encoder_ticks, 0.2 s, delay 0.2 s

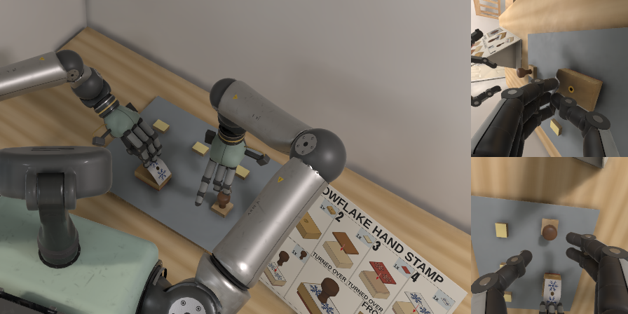R joints 127 25 -128 101 -63 29 -14, 540 -157 141, -1 0 -100, -100 6 1, 47, tips 0 -34 145, 23 31 147, 0 31 147, -23 103 129. L joints 82 39 -90 83 -53 40 40, 562 37 91, -20 -79 -58, 15 56 -81, 0, tips 0 11 143, 23 2 144, 0 -3 147, -23 1 144. Torso joints 647. Base. Camera -543 -383 1603, 61 12 -78, 32 -94 10
3490,2327,592,3202,1329,2374,1886,47,0,-34,145,23,31,147,0,31,147,-23,103,129,2983,2488,1029,2992,1450,2506,2503,0,0,11,143,23,2,144,0,-3,147,-23,1,144,647,0,0,2048

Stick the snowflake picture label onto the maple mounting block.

3490,2327,592,3202,1329,2374,1886,48,0,-34,145,23,31,147,0,31,147,-23,103,129,3111,2399,967,3042,1308,2324,2583,0,0,4,141,23,2,144,0,7,142,-23,1,144,647,0,0,2048
